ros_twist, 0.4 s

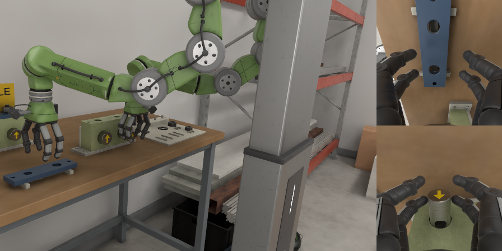R 421 54 47, 6 2 -100, -1 100 1, 40, tips 18 -28 146, 18 28 146, -18 28 146, -18 -28 146. L 437 415 67, 0 0 -100, 100 0 0, 70, tips 18 44 147, 18 -42 147, -18 -42 147, -18 43 147. Base. Camera -428 957 426, 54 -80 -25, -81 -58 9

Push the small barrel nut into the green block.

right_twist: {linear: {x: -0.056, y: 0.063, z: -0.010}, angular: {x: -0.05, y: -0.30, z: 0.00}}
right_gripper: {position: 0.044}
right_thumb: {thumb_x: 0.000, thumb_y: -0.008, thumb_z: 0.000}
right_index: {index_x: 0.000, index_y: 0.005, index_z: 0.000}
right_middle: {middle_x: 0.000, middle_y: 0.005, middle_z: 0.000}
right_ring: {ring_x: 0.000, ring_y: -0.006, ring_z: 0.000}
left_twist: {linear: {x: -0.001, y: -0.001, z: 0.001}, angular: {x: 0.00, y: 0.00, z: 0.00}}
left_gripper: {position: 0.070}
left_thumb: {thumb_x: 0.000, thumb_y: 0.000, thumb_z: 0.000}
left_index: {index_x: 0.000, index_y: 0.000, index_z: 0.000}
left_middle: {middle_x: 0.000, middle_y: 0.000, middle_z: 0.000}
left_ring: {ring_x: 0.000, ring_y: 0.000, ring_z: 0.000}
cmd_vel: {linear: {x: 0.000, y: 0.000}, angular: {z: 0.000}}
